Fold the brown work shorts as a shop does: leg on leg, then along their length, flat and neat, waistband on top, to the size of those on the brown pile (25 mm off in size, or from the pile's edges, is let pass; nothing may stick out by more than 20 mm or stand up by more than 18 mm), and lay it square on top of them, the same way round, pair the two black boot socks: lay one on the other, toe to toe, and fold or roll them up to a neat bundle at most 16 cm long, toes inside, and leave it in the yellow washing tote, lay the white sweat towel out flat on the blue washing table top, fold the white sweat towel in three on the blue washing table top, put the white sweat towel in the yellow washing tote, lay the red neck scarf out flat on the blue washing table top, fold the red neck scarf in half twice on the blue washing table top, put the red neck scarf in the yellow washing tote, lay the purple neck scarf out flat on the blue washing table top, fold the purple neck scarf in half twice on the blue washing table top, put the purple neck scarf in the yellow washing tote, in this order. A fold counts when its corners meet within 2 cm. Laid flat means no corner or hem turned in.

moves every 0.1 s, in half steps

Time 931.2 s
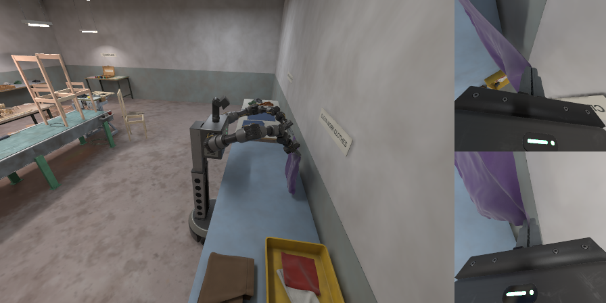C531 R644683556574568502567427489002e544621519 L658683648547554430567427489002e578652737

R517538491 L518520501
R501546496500500502500 L503530504500500502500
R480552499501500504500 L481540505501500504500
R460548504501500504500e495510483 L461544510501500504500
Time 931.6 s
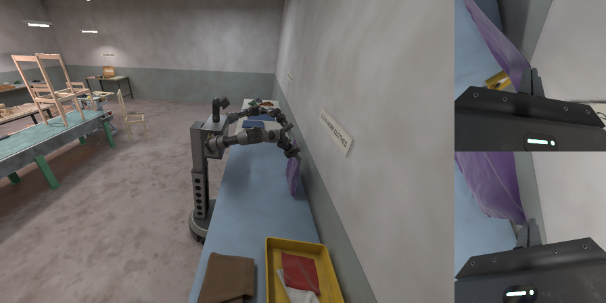C531 R644693555573569502568428489002e546626518 L659689649546555430568428489002e578655737

R448540506501500504500e491504483 L451542510501500504500
R444538507501500504500e489502482 L445542511501500504500
R446538507501500504500 L447542510499500504500
R448542506501500504500 L449544510499500504500
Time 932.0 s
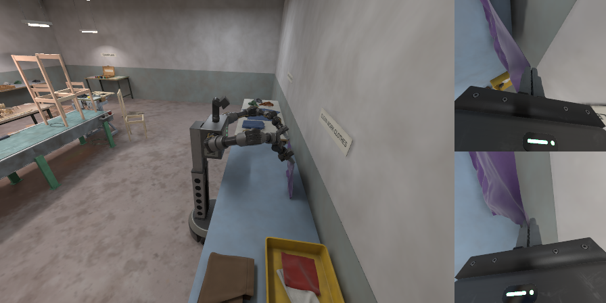C531 R634701556571570503570429489002e544627514 L649698651545556430570430489002e574660744

R451546508503500506500 L451546508501500504500
R453546508503498506500e498532474 L451546508501500506500
R455544507503498504500e498536472 L451546508
R452546506503498504500 L451546508501500504500
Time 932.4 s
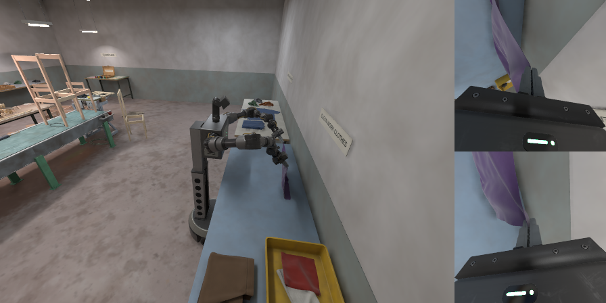C531 R624711558569572504572432488002e544633509 L638708653543558431573432489002e570665750

R453544508503498504500 L448546506501502504500
R453544508503498506500 L449546508501502506500e479514524
R453546508503498506500 L449546508e481514521
R453546508503498504500 L451544508501500504500
